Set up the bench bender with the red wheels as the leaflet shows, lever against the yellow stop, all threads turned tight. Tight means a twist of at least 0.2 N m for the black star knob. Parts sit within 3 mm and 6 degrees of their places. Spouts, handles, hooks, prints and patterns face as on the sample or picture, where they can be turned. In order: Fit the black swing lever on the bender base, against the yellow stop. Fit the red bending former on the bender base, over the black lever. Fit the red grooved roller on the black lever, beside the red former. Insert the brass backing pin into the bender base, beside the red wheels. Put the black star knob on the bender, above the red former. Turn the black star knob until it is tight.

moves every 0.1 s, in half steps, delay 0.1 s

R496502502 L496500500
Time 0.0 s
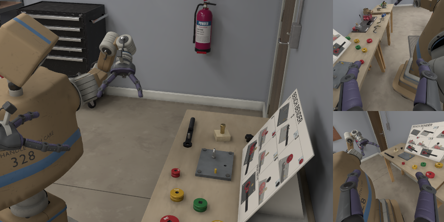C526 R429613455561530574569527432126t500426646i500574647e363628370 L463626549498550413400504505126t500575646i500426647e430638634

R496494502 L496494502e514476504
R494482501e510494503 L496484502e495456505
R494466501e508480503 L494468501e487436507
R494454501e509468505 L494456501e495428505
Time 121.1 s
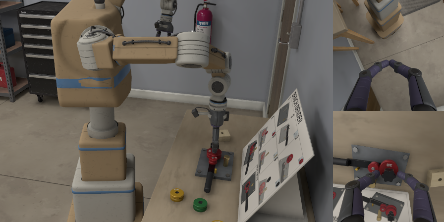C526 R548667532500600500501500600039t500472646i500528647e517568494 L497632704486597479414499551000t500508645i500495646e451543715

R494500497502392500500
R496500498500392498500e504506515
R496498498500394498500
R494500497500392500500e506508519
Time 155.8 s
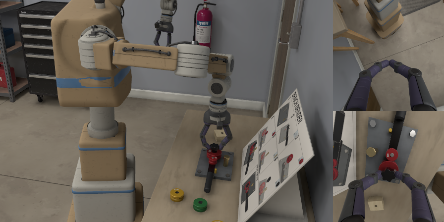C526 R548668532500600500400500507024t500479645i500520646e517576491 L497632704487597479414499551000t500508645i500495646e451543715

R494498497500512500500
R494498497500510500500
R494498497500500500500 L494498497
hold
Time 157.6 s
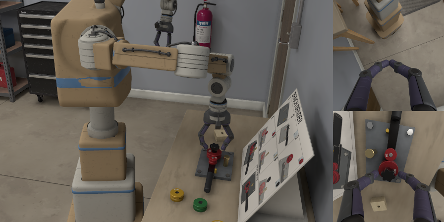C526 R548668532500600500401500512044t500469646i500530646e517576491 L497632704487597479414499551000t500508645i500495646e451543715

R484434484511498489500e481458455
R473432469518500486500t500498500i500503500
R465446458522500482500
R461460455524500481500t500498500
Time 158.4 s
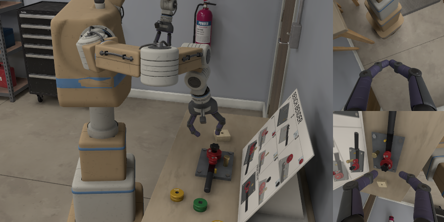C526 R538648520522594526403519514049t500467646i500532646e493569457 L497632703487597479414499551000t500508645i500495646e451543715

R491496493
hold
hold
Li500503498
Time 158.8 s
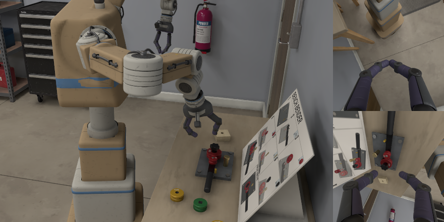C526 R536647518527591531404523515049t500467646i500532646e486571451 L497632703487597479414499551000t500508645i500495646e452543715

hold
hold
R498500500 Li500503499
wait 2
R496500502
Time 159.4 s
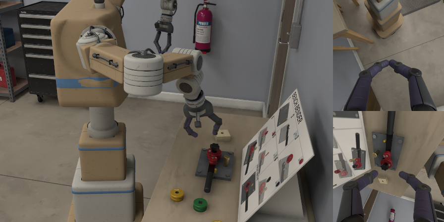C526 R536647518527591531404523515049t500467646i500532646e487571451 L497632703487597479414499551000t500508645i500495646e452543715

Lt500503500i500498500
Lt500514501i500485501
Lt500523501i500474501
Lt500521500i500476500
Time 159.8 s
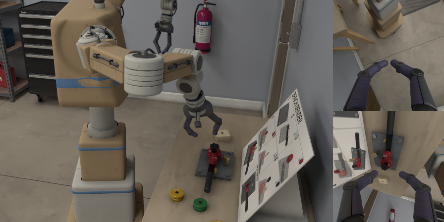C526 R536647518527591531404523515049t500467646i500532646e487571452 L497632703487597479414499551012t500517646i500488647e452543715

Lt500512500
hold
Li500498500
Lt500499500
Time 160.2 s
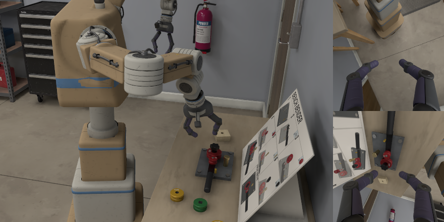C526 R536647518527591531404523515049t500467646i500532646e487571452 L497632703487597479414499551048t500533646i500468646e452543715

hold
Li500501500
hold
hold
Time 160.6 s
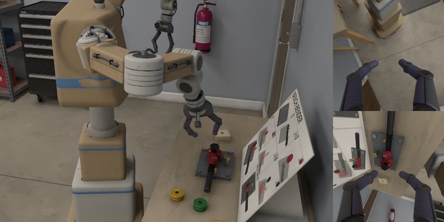C526 R536647518527591531404523515049t500467646i500532646e487571452 L497632703487597479414499551047t500532646i500468647e452543715

hold
hold
hold
hold
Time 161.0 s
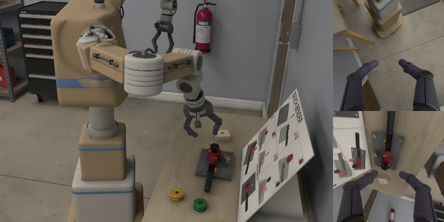C526 R536647518527591531404523515049t500467646i500532646e487571452 L497632703487597479414499551047t500532646i500469647e452543715

done
